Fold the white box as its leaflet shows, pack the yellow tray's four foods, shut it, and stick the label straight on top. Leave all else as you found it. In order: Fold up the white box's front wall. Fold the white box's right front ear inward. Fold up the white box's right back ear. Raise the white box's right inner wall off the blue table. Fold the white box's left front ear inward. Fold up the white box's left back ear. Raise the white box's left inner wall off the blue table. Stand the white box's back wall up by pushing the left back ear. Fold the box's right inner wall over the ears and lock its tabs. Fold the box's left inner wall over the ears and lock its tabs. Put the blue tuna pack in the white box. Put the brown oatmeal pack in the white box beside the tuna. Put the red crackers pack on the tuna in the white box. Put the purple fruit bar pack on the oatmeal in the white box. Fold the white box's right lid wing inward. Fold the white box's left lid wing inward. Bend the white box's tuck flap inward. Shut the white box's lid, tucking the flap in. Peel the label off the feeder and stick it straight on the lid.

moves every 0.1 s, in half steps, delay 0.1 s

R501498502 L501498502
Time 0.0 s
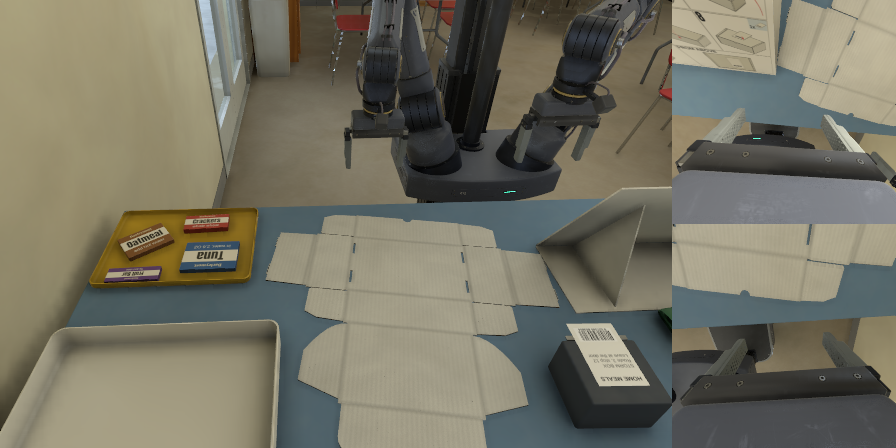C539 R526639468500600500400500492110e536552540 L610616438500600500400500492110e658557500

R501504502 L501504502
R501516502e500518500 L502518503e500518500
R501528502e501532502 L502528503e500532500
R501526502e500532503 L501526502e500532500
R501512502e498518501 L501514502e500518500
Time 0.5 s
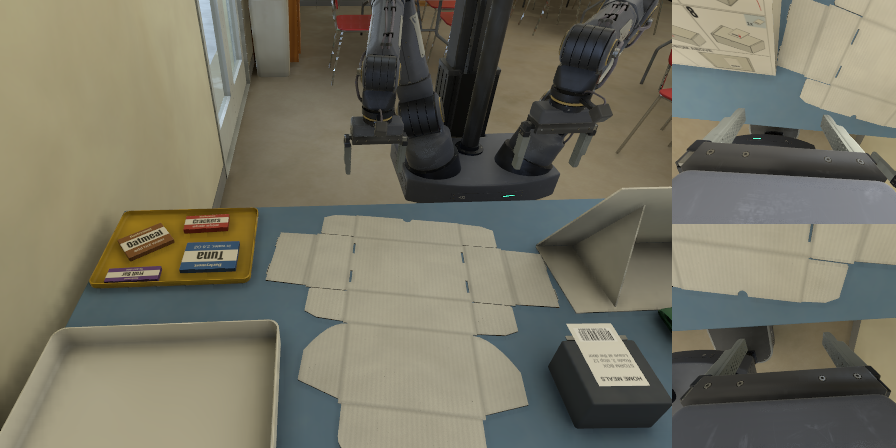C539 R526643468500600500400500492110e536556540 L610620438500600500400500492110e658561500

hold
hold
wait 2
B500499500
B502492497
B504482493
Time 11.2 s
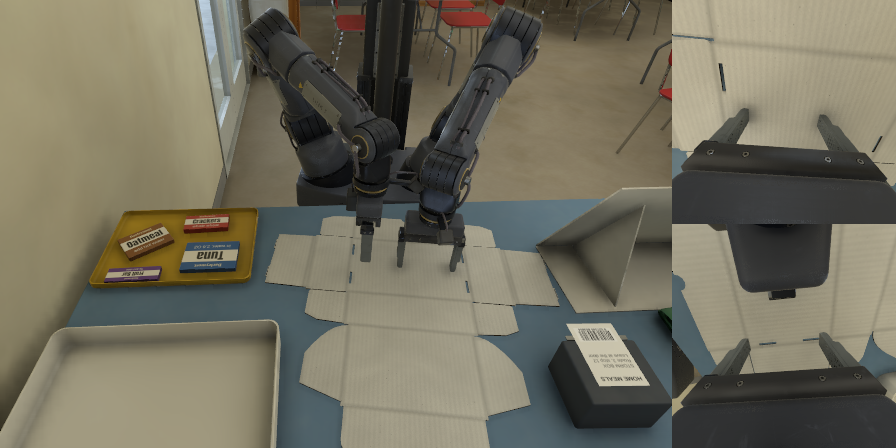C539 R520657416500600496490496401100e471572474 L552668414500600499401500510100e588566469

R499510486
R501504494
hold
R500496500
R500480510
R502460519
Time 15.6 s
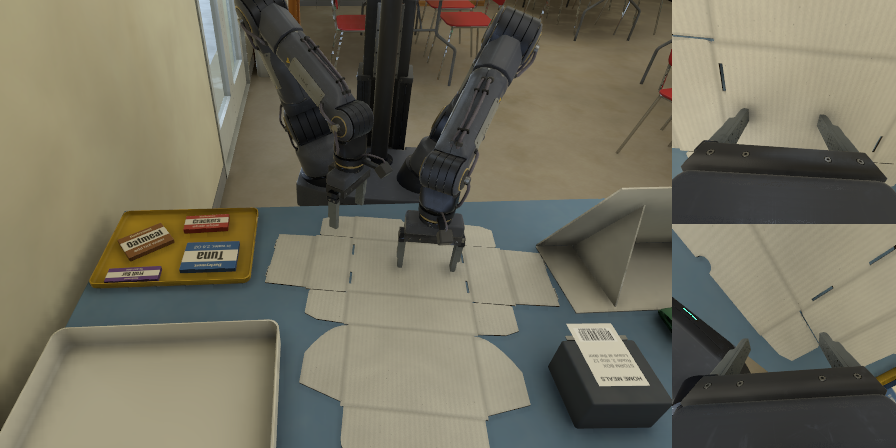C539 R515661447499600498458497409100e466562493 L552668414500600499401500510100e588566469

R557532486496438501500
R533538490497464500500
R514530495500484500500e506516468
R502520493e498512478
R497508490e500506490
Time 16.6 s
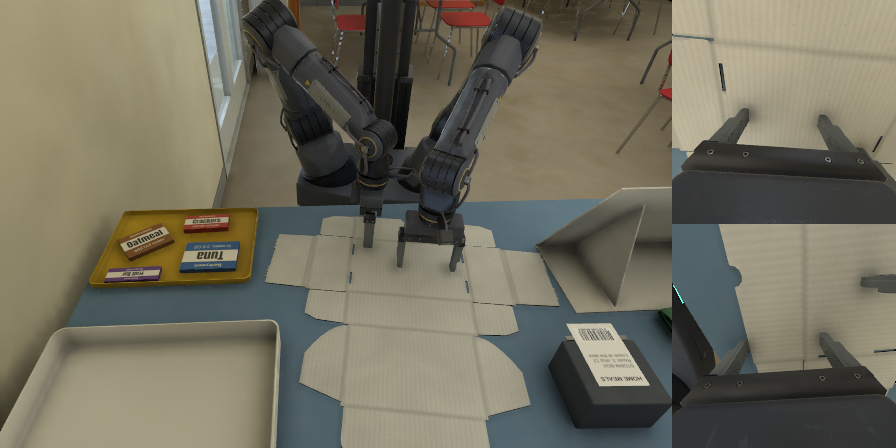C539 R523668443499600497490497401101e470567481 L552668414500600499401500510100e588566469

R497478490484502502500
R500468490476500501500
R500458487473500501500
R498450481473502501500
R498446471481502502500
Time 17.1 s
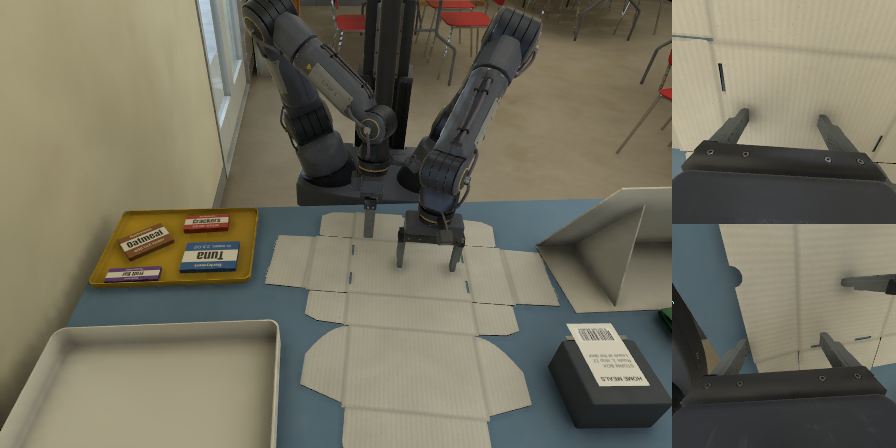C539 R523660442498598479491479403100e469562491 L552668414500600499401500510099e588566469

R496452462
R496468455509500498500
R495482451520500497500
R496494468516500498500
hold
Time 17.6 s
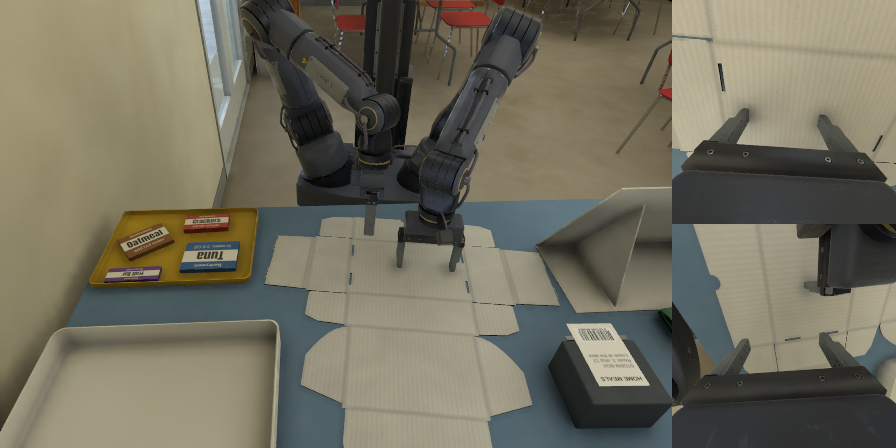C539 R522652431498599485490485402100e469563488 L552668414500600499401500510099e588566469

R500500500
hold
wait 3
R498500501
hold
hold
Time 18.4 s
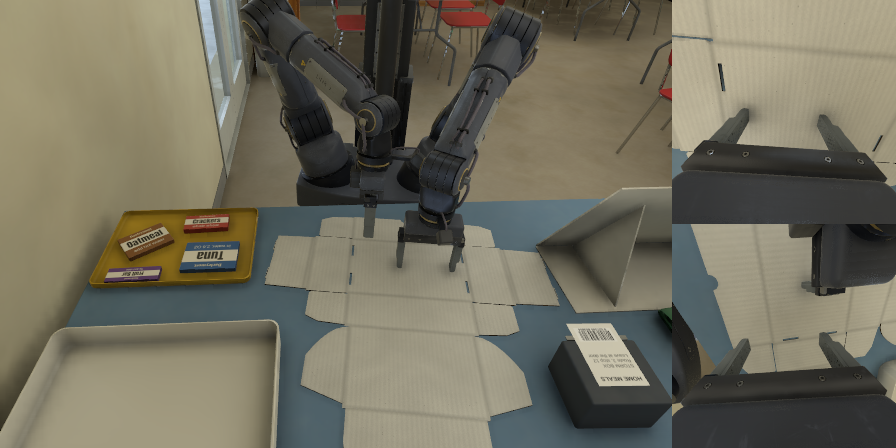C539 R522652431499599486490486401100e468564487 L552668414500600499401500510099e588566469

hold
R501504512 L501510504502498496500
R503510523503500500500 L498494504502496499510
R504514538506500501500 L495490504
R505518546507500499500 L492494503
R505524549507498499500 L496504501
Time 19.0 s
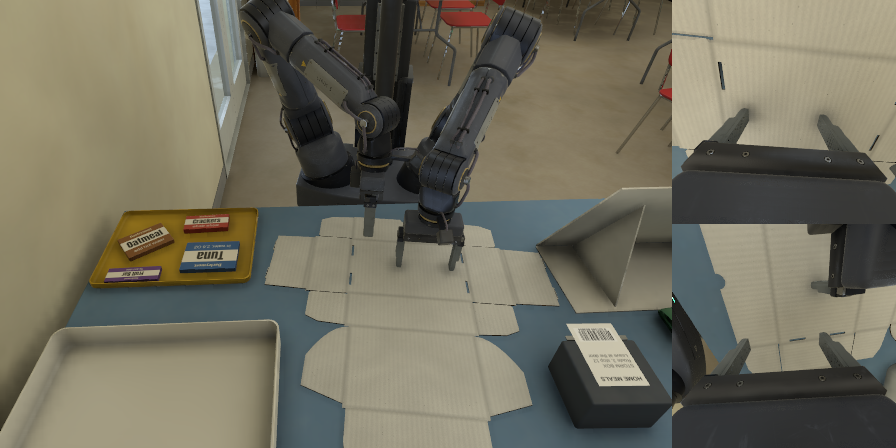C539 R522655437498599489490489401100e468564488 L551667414500600500400500509108e587566469

R506528544507498499500 L498512501
R503538530507500499500 L501518502499500498500
R502546516506500498500 L501524502500500497500
R499542506504500499500 L501528502501500494500
R498532501 L501532502
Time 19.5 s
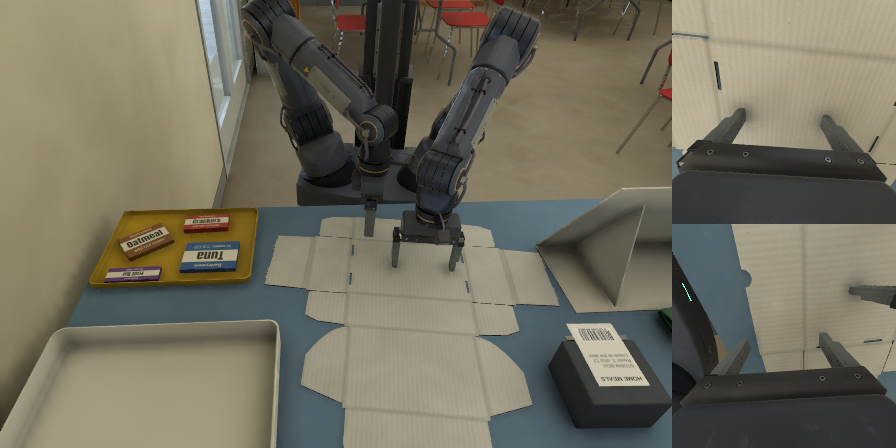C539 R523664445499600495491495401100e470565485 L551668414500600499400500508109e587566468

R500522497502500499500
R499516493 L502532503
R499508488
R498502484 L502532503501502494500
R498502481 L502532506
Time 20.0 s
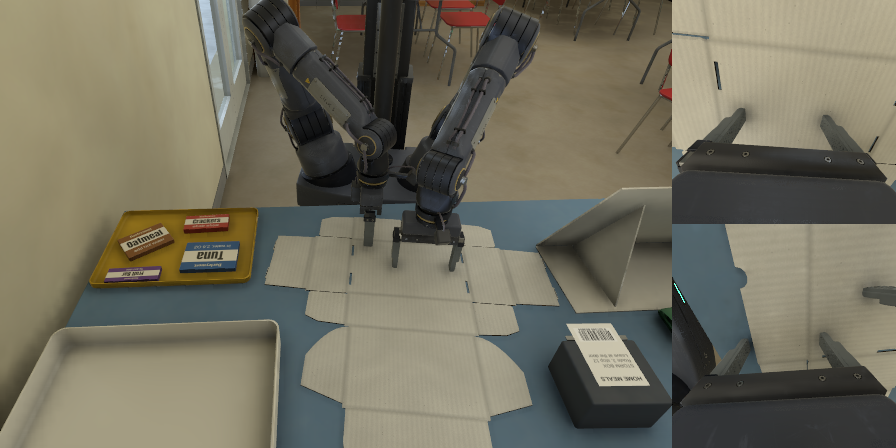C539 R523668444500600497491497400100e470566482 L551668414500600499400500508109e587566468

R496502485 L502532506501504494500
R497502487
hold
hold
R498500494496500501500
R499500498493500501500
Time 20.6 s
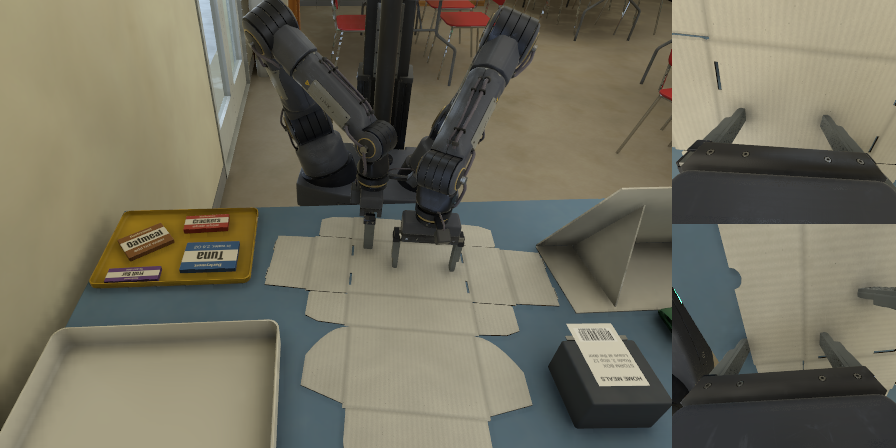C539 R523668443500600497491497400102e470567481 L551668414500600498400500508109e587566469

hold
R498502491
R499502488 L502534506
R496500485
R496496485 L503534508502506493500
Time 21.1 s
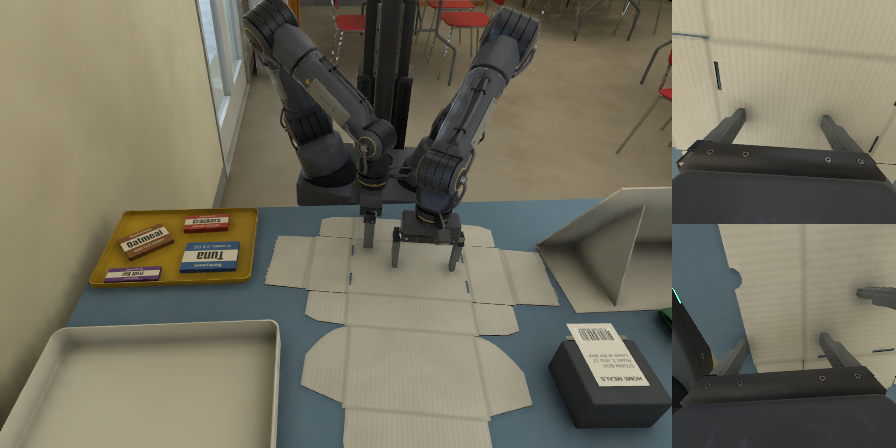C539 R523668443500600496491496400102e470567482 L551668414500600498400500508109e587566469

R497490487491500502500
R499480486486500501500 L503534508
R499472486483500501500
R498464484480500500500
R498458478478500502500
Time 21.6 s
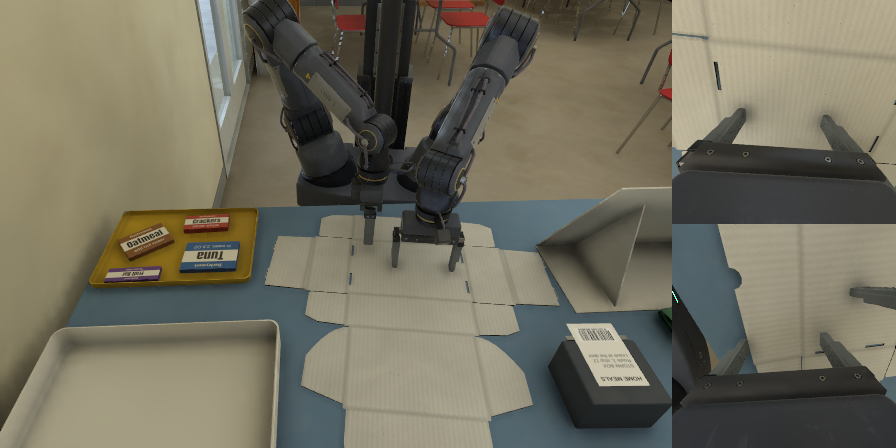C539 R523664442499599489491489401102e470564487 L551668414500600498400500509109e587566469

R497452470481502502500
R497450460
R496460445499500498500 L503532508504504495500
R495476438506500498500 L502532506502502496500
R495492451503502498500
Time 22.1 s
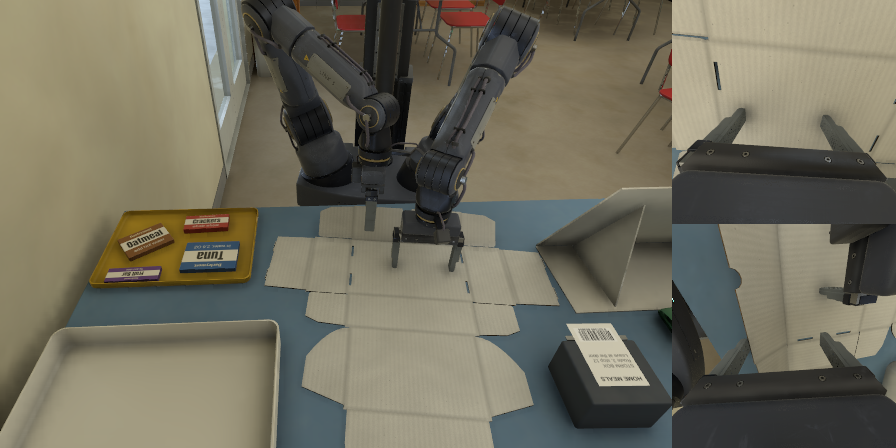C539 R522652436498599486492486401103e469563488 L550668414500600498400500508109e587566468

R497504470
hold
hold
R497514500491500502500
R496520518494498502500
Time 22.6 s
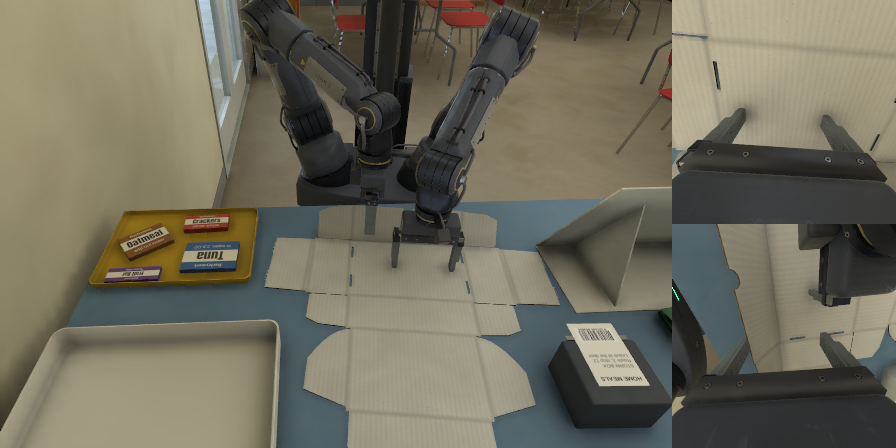C539 R522651433499600490492490401102e469564486 L550668414500600498400500508109e587566469

R495528529497500500500 L501532504500500497500
R496532534500500500500
R502534539503500500500 L500532503
R504534538503500500500
R502540522
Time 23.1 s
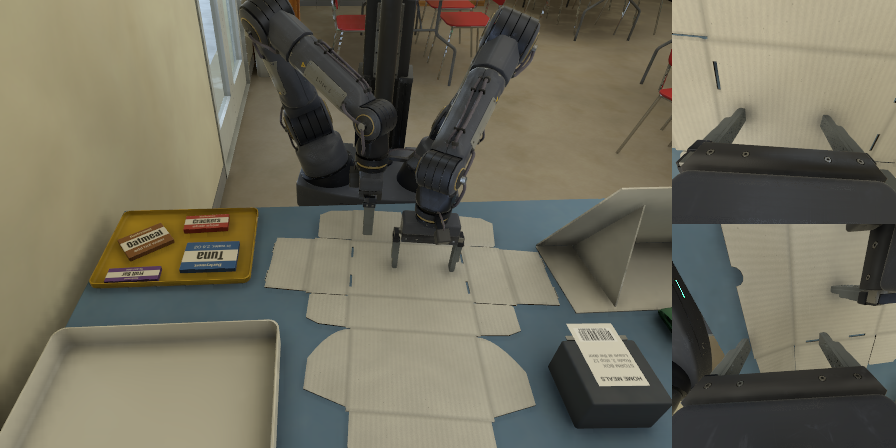C539 R522659442499600492492492401100e468563488 L550668414500600498400500508109e587566469

R499542506 L500532503498500497500
R500528500
hold
hold
L500532503500500497500
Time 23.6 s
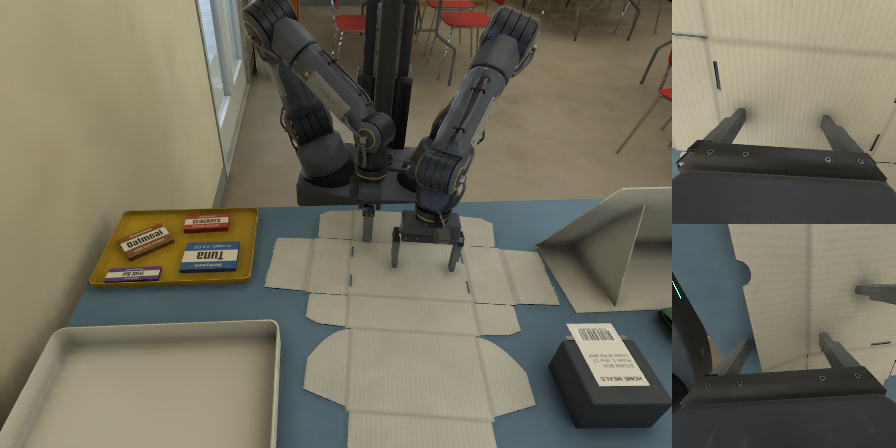C539 R522666444499600492493492401100e470564486 L550668414500600497400500508109e587566469

R499498496
R496492485
R495484474497498500500
R496464465492498499500
R497448460490500500500
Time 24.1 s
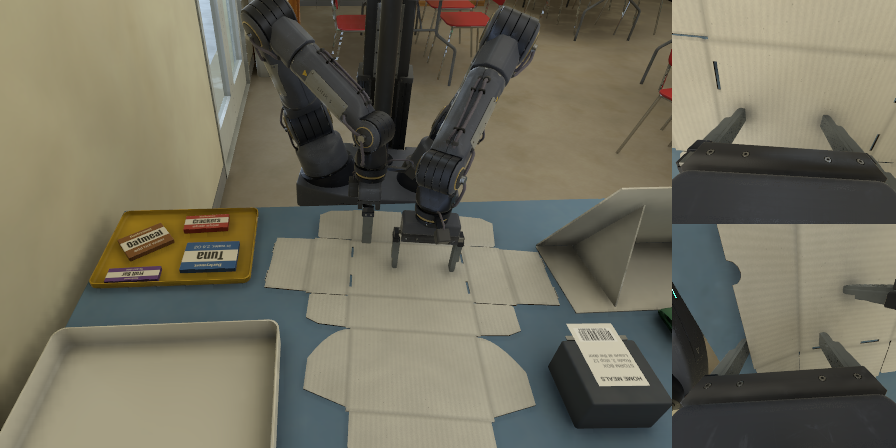C539 R522663440499600491493491401100e469565486 L550668414500600498400500508109e587566469

R496450442496502501500
R495464431504500499500
R494486424509500498500
R493504422512500499500
R494516426
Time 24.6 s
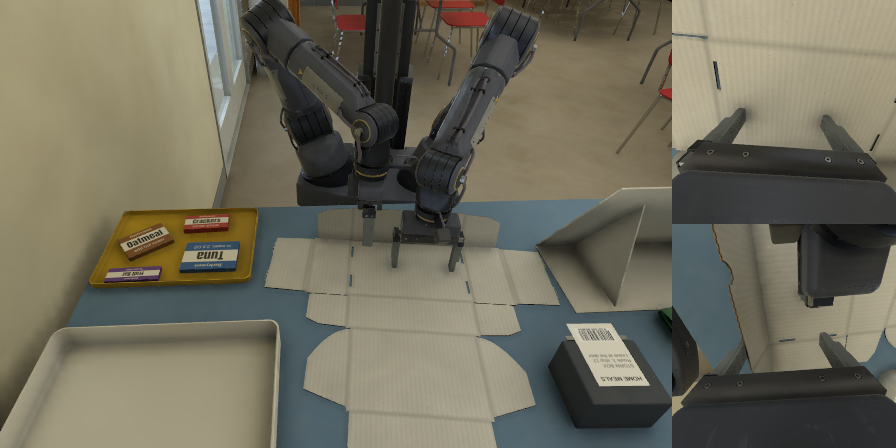C539 R521653425500600494493494400101e469567482 L550668414500600497400500508109e587566469

R494520436
R496522452
R497522467
R498514481
R498508491
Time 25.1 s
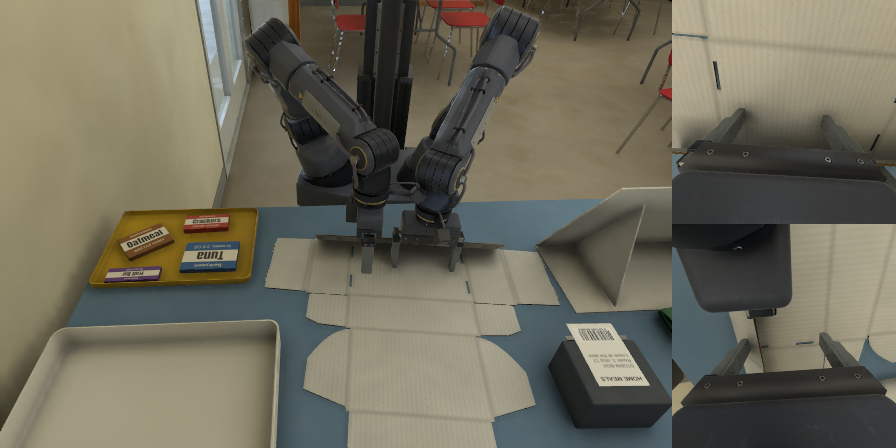C539 R520658412500600497493497400100e472574471 L550668414500600498400500508109e587566469

hold
R498500497
R498484504
R501462514
R502442529
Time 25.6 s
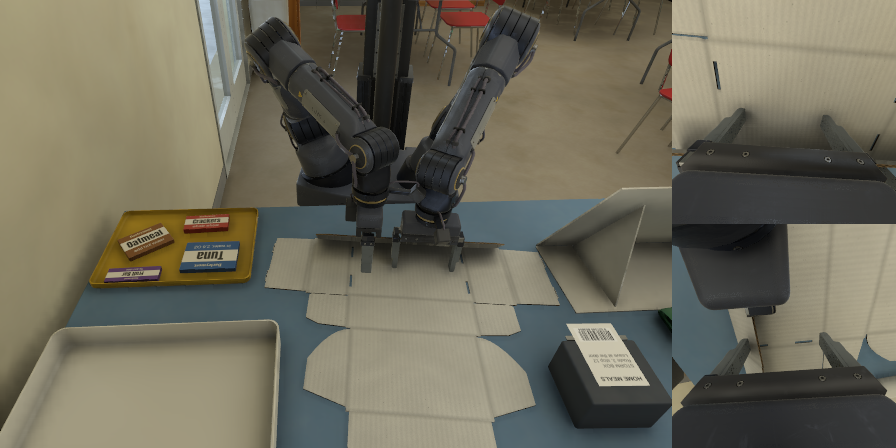C539 R520655413500600496493496400100e472574471 L550668414500600498400500508109e587566469

R499434544500506500500
R479450567502532499500
R457476589503558500500
R445490598504572499500
R443494597506574498500
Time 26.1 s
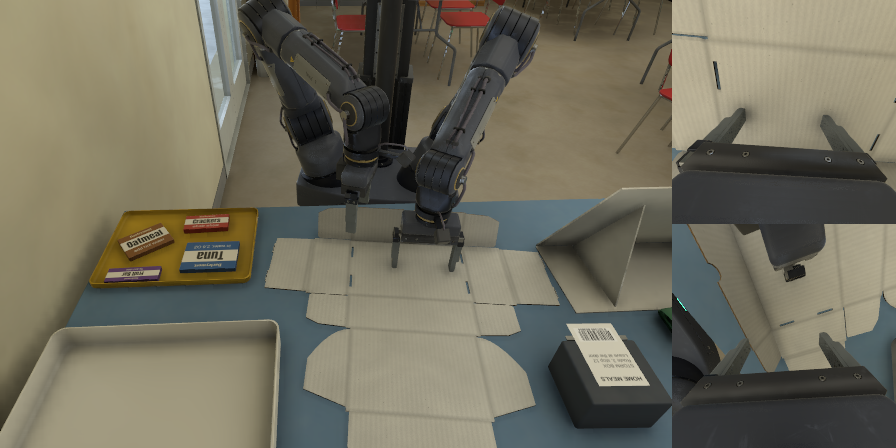C539 R512644432499600497458497409100e465562492 L550668414500600498400500508109e587566469

R442504588506576498500
R440518576504578499500
R440540556503578500500
R438558538502576499500
R437568523502576499500
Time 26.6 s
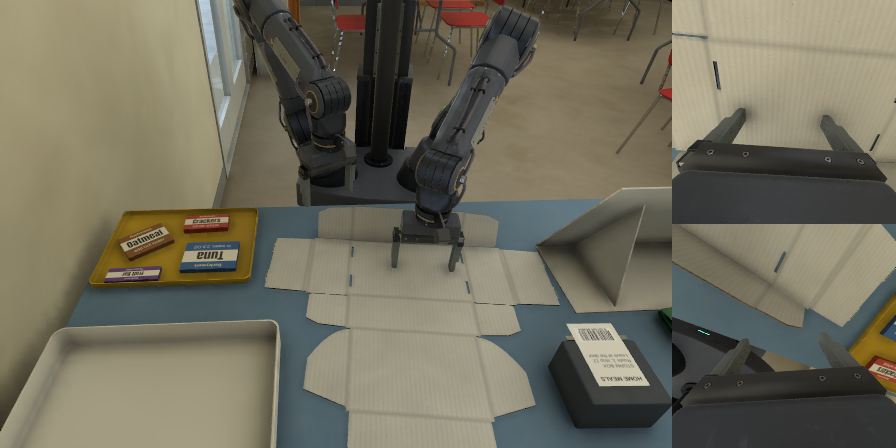C539 R496651450500600500409500459100e459559510 L550668414500600497400500508109e587566469

R436570519501576502500
R450556514501560502500
R466540508500542500500
R482524503500522500500
hold
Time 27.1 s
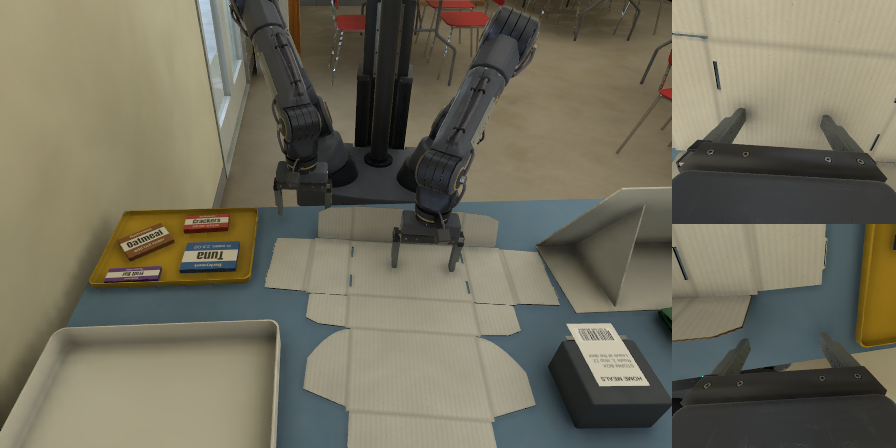C539 R485665454500600500400500507100e458559510 L550668414500600497400500508109e587566469

R500504500
hold
hold
hold
R498502478 L498532504499500498500
R497504457 L498532504500500500500
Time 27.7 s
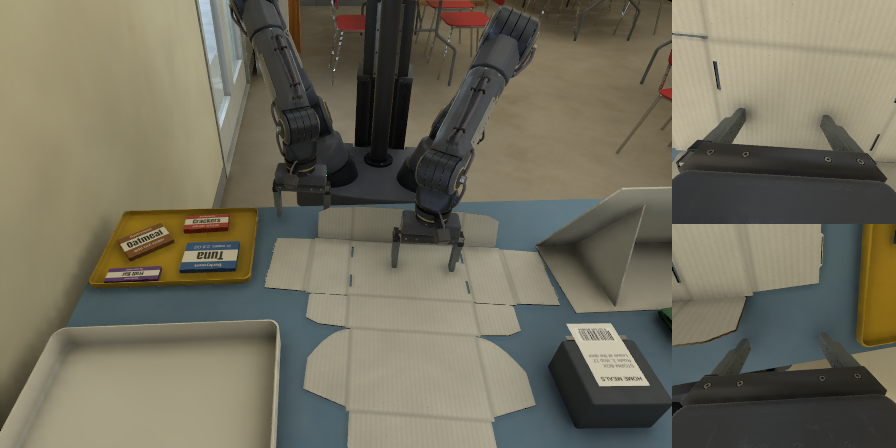C539 R485665454500600500400500507100e458559509 L550668414500600497400500508109e587566469

R496490445 L498532504500500500500
R497474444
R510468444
R524472443
R538478428
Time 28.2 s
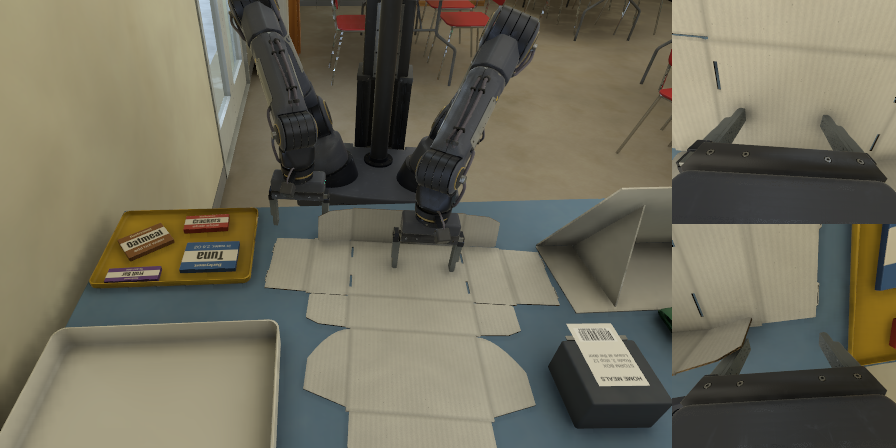C539 R485661440500600501400500507100e460561501 L550668414500600497400500508109e587566469

R546488419
R557500436e522522437
R563510467
R565518495
R563520517
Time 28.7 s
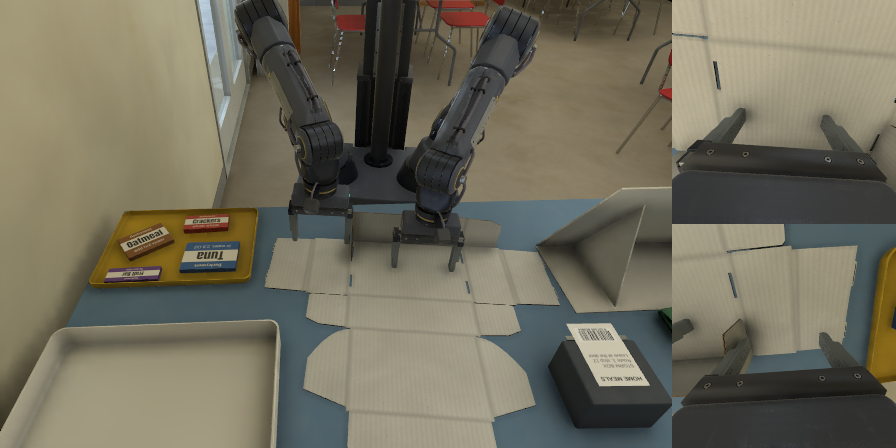C539 R500660424500600501400500507100e467566484 L550668414500600497400500508109e587566469

R554520531
R543520535
R525516529
R511510514
R499500493
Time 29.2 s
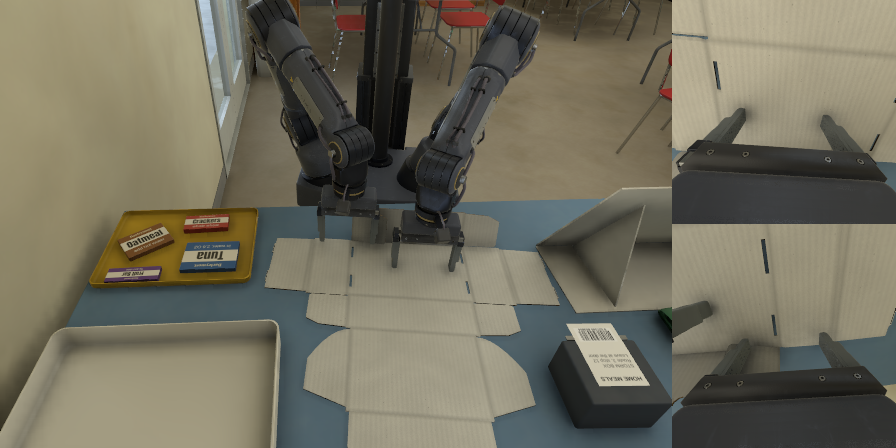C539 R511665431500600500400500507100e471565484 L550668414500600497400500508109e587566469

R491492469
R478484429
R468480393
R465486376499500498500
R469494372499498496500
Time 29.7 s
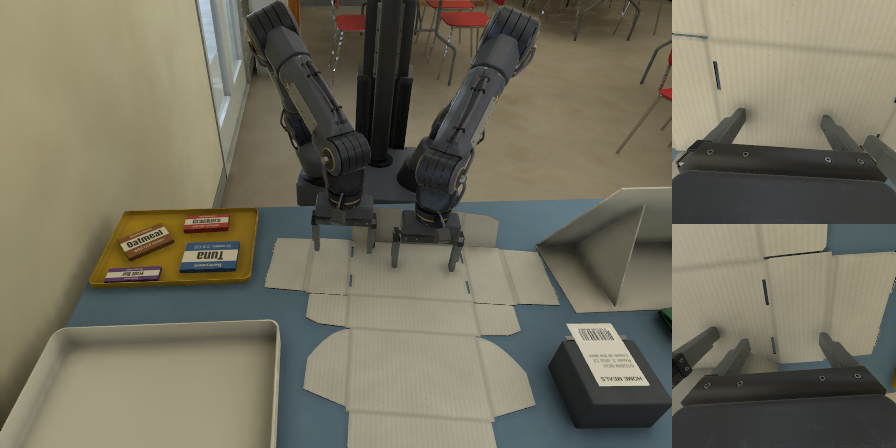C539 R507662417500600501400500507100e472569478 L550668414500600497400500508109e587566469

R477504372498500494500
R483514377498500494500
R488528413
R495536451499500498500
R500530477
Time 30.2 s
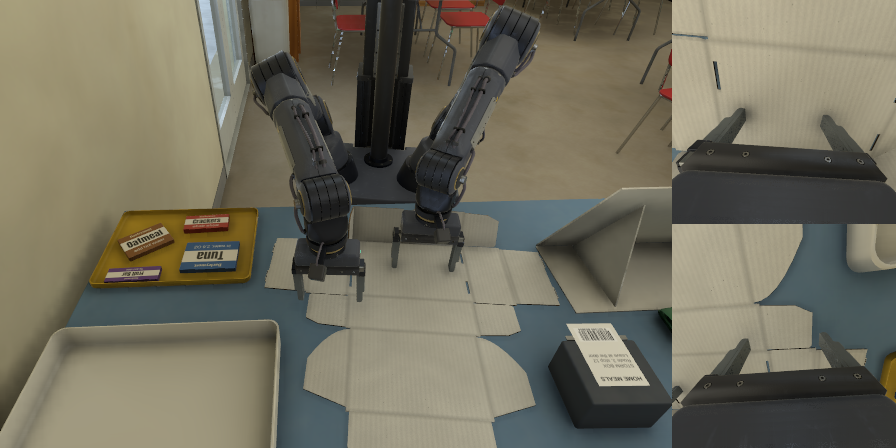C539 R501664386505600501400504506100e475587458 L550668414500600497400500508109e587566469

R505518494
R512506499
R516502501
R516498501
R508490501500500497500
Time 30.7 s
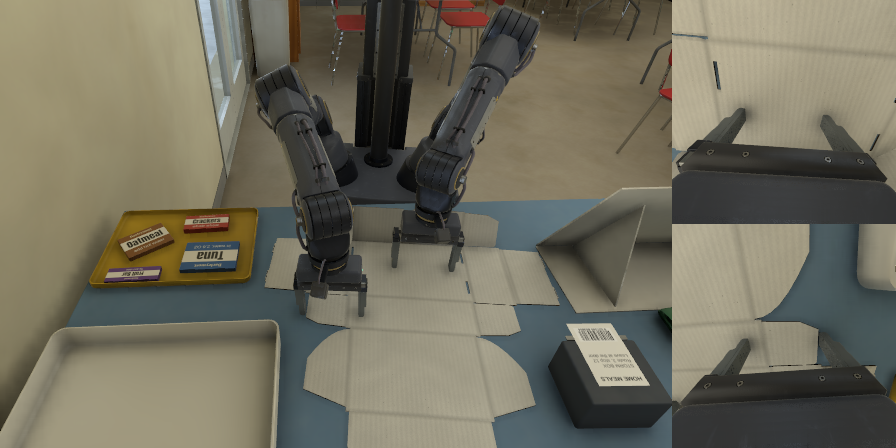C539 R503668383504600500400504507101e478591455 L550668414500600497400500508109e587566469

R511470501498500491500
R517452499499500488500
R530442500500500490500
R543442500
R554460498500498500500
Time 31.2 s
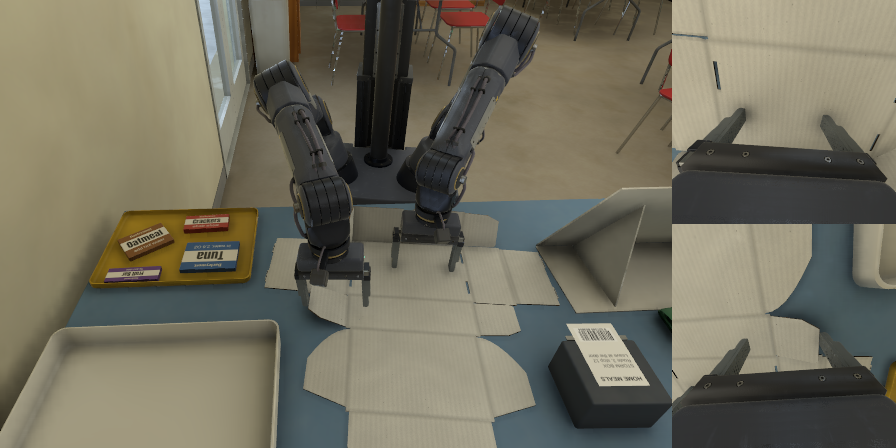C539 R505659383509600500401509507101e477589457 L550668414500600497400500508109e587566469

R562482498501498504479
R567500499500498503500
R567518499502498499460
R556528497502498496467
R538518496499500496471
